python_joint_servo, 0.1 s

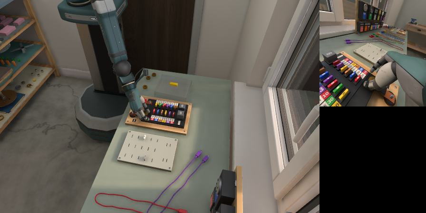R joints -42 66 90 -21 42, 530 462 745, -8 46 -88, 99 17 0, 19, tips 14 20 125, 15 65 125, 6 43 74. Torso joints 645. Base. Camera 1184 657 1533, -67 -14 -73, -20 98 -1
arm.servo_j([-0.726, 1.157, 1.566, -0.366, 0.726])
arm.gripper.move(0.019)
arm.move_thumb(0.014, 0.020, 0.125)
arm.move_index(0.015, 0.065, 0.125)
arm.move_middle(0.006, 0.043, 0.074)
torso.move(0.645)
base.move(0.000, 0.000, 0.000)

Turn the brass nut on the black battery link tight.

arm.servo_j([-0.739, 1.124, 1.667, -0.441, 0.723])
arm.gripper.move(0.011)
arm.move_thumb(0.016, 0.030, 0.123)
arm.move_index(0.015, 0.066, 0.125)
arm.move_middle(0.006, 0.043, 0.073)
